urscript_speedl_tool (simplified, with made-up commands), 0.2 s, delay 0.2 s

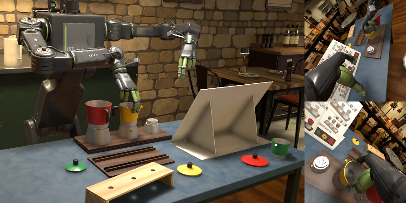R -70 423 1494, 1 100 0, 58 0 -82, 76, tips 14 3 124, 23 94 126, 6 94 125, -10 42 56, -22 41 51. L 161 315 1727, 0 100 0, 20 0 98, 96, tips 16 11 123, 23 -105 124, 6 -105 126, -10 -40 66, -22 -39 60. Base. Camera 567, 2 26 97, 100 -6 0

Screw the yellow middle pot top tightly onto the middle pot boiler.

right: speedl(in_tool([0.000, 0.000, 0.000, 0.00, -0.01, 1.15]), a=5)
right: rq_move(94)
right: set_thumb([0.000, 0.000, 0.000])
right: set_index([0.000, 0.000, 0.000])
right: set_middle([0.000, 0.000, 0.000])
right: set_ring([0.000, 0.000, 0.000])
right: set_little([0.000, 0.000, 0.000])
left: speedl(in_tool([-0.002, 0.001, 0.001, 0.00, 0.00, 0.00]), a=5)
left: rq_move(0)
left: set_thumb([0.000, 0.000, 0.000])
left: set_index([0.000, 0.000, 0.000])
left: set_middle([0.000, 0.000, 0.000])
left: set_ring([0.000, 0.000, 0.000])
left: set_little([0.000, 0.000, 0.000])
set_base([0.000, 0.000, 0.00])
